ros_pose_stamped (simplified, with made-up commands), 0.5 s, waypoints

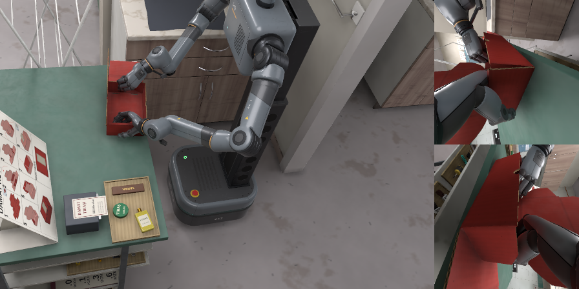R 538 -97 43, 68 -28 -68, 49 86 12, 0, tips 7 39 121, 23 47 123, 6 45 63, -14 43 57. L 566 128 35, 72 -8 -69, 10 100 -1, 36, tips 17 -26 123, 27 -80 125, 6 -76 125, -15 -70 121. Base. Camera 783 1263 1580, -31 -52 -79, -95 25 20
right_pose: {position: {x: 0.5384, y: -0.0968, z: 0.0425}, orientation: {x: 0.257, y: 0.880, z: -0.045, w: 0.397}}
right_gripper: {position: 0.0000}
right_thumb: {thumb_x: 0.0068, thumb_y: 0.0388, thumb_z: 0.1215}
right_index: {index_x: 0.0235, index_y: 0.0469, index_z: 0.1231}
right_middle: {middle_x: 0.0056, middle_y: 0.0449, middle_z: 0.0634}
right_ring: {ring_x: -0.0136, ring_y: 0.0428, ring_z: 0.0568}
left_pose: {position: {x: 0.5661, y: 0.1276, z: 0.0354}, orientation: {x: 0.043, y: 0.917, z: -0.024, w: 0.395}}
left_gripper: {position: 0.0359}
left_thumb: {thumb_x: 0.0172, thumb_y: -0.0256, thumb_z: 0.1233}
left_index: {index_x: 0.0266, index_y: -0.0804, index_z: 0.1254}
left_middle: {middle_x: 0.0056, middle_y: -0.0757, middle_z: 0.1246}
left_ring: {ring_x: -0.0146, ring_y: -0.0700, ring_z: 0.1211}
base: {forward: 0.0000, left: 0.0000, turn_left: 0.000}

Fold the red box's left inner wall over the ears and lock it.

right_pose: {position: {x: 0.5389, y: -0.0973, z: 0.0414}, orientation: {x: 0.256, y: 0.879, z: -0.050, w: 0.399}}
right_thumb: {thumb_x: 0.0170, thumb_y: 0.0648, thumb_z: 0.1105}
right_index: {index_x: 0.0215, index_y: 0.0243, index_z: 0.1092}
right_middle: {middle_x: 0.0056, middle_y: 0.0450, middle_z: 0.0635}
right_ring: {ring_x: -0.0135, ring_y: 0.0429, ring_z: 0.0568}
left_pose: {position: {x: 0.5662, y: 0.1274, z: 0.0403}, orientation: {x: 0.042, y: 0.917, z: -0.024, w: 0.395}}
left_gripper: {position: 0.0313}
left_thumb: {thumb_x: 0.0173, thumb_y: -0.0295, thumb_z: 0.1233}
left_index: {index_x: 0.0266, index_y: -0.0807, index_z: 0.1255}
left_middle: {middle_x: 0.0056, middle_y: -0.0757, middle_z: 0.1244}
left_ring: {ring_x: -0.0146, ring_y: -0.0702, ring_z: 0.1209}
